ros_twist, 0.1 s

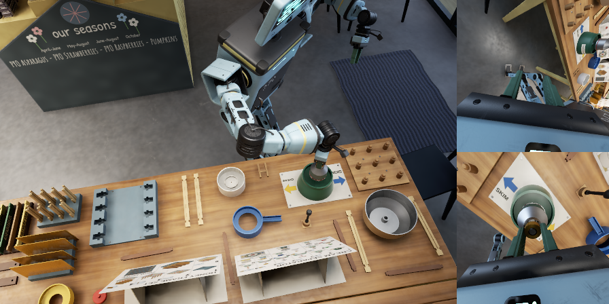R 483 -199 191, 1 -1 -100, 30 -95 1, 31. L 301 406 217, 17 -54 -83, -3 -84 54, 42. Base. Camera 773 -984 1469, -41 38 -83, 76 64 -8

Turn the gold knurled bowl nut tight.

right_twist: {linear: {x: 0.000, y: 0.000, z: 0.000}, angular: {x: 0.02, y: 0.00, z: -2.06}}
right_gripper: {position: 0.026}
left_twist: {linear: {x: 0.000, y: 0.000, z: 0.000}, angular: {x: 0.00, y: 0.00, z: 0.00}}
left_gripper: {position: 0.042}
cmd_vel: {linear: {x: 0.000, y: 0.000}, angular: {z: 0.00}}
